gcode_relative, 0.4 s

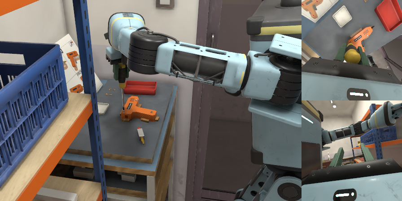R 259 10 1134, 6 87 48, 100 -9 3, 52. L 573 61 1073, 17 -11 -98, -57 -82 -1, 34. Base. Camera 16 989 1571, 37 -79 -49, -91 -42 0

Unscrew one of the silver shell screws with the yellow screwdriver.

T2 G91 G1 X1.7 Y2.4 Z0.2 A-0.1 B0.0 C45.9 S0.0
